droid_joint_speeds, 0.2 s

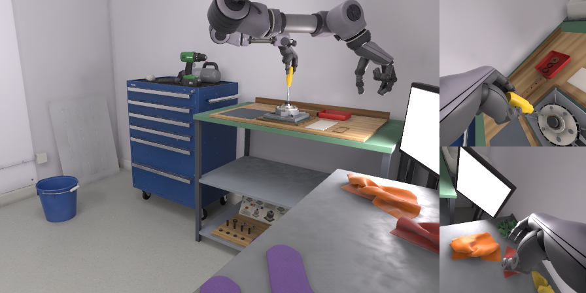R joints -21 28 114 11 -57 26, 380 -400 1120, 0 0 -100, 98 -18 0, 41, tips 15 19 124, 23 75 126, 5 75 125, -11 40 66, -27 38 59. L joints -4 20 96 -7 -65 44, 440 461 1102, -4 5 -100, -79 -61 0, 20, tips 16 -28 124, 22 -64 125, 5 -61 125, -12 -43 56, -28 -40 50. Torso joints 795. Base. Camera -207 -1330 1243, 15 95 -29, 99 -15 1

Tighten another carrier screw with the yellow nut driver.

[0.00, 0.00, 0.00, 0.00, 0.00, 0.00, 0.57, 0.000, 0.000, 0.000, 0.000, 0.000, 0.000, 0.000, 0.000, 0.000, 0.000, 0.000, 0.000, 0.000, 0.000, 0.000, -0.30, 0.71, 0.19, 1.86, 0.81, -2.24, 0.95, 0.000, 0.000, 0.000, 0.000, 0.000, 0.000, 0.000, 0.000, 0.000, 0.000, 0.000, 0.000, 0.000, 0.000, 0.000, 0.000, 0.000, 0.000, 0.00]
